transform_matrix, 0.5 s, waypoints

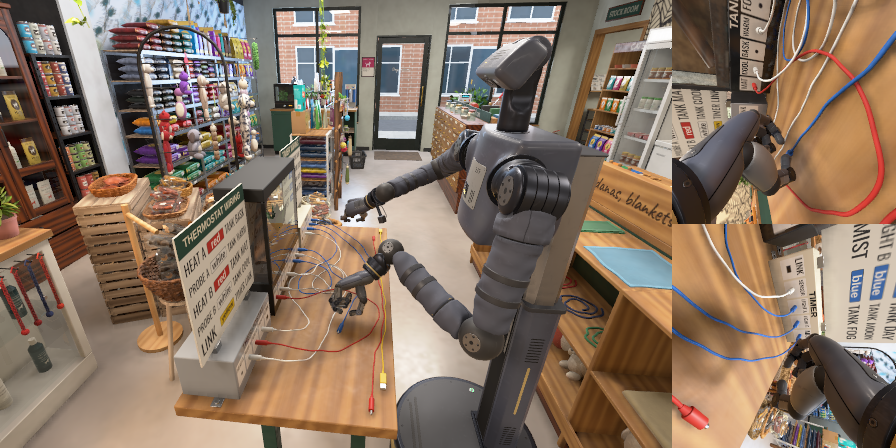R 463 -400 949, 12 -61 -79, 98 18 1, 10, tips 17 29 107, 18 65 107, 6 43 74, -10 40 66, -22 39 60. L 447 153 902, 9 61 -79, -99 14 0, 7, tips 18 -31 107, 18 -63 107, 6 -44 74, -10 -40 66, -22 -39 59. Base. Camera 388 901 1526, 10 -91 -41, -99 -11 0
right matrix: -0.139 0.983 0.120 0.463 0.775 0.183 -0.605 -0.400 -0.617 0.009 -0.787 0.949; gripper: 0.010; thumb: 0.017 0.029 0.107; index: 0.018 0.065 0.107; middle: 0.006 0.043 0.074; ring: -0.010 0.040 0.066; little: -0.022 0.039 0.060
left matrix: -0.111 -0.990 0.090 0.447 -0.778 0.143 0.612 0.153 -0.619 -0.002 -0.785 0.902; gripper: 0.007; thumb: 0.018 -0.031 0.107; index: 0.018 -0.063 0.107; middle: 0.006 -0.044 0.074; ring: -0.010 -0.040 0.066; little: -0.022 -0.039 0.059
base: 0.000 0.000 0.000

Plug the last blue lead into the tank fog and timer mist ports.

right matrix: -0.130 0.985 0.113 0.463 0.775 0.172 -0.608 -0.402 -0.618 0.009 -0.786 0.942; ring: -0.010 0.040 0.065
left matrix: -0.110 -0.990 0.090 0.447 -0.777 0.143 0.613 0.153 -0.619 -0.003 -0.785 0.902; thumb: 0.018 -0.031 0.106; index: 0.018 -0.063 0.108; middle: 0.006 -0.044 0.075
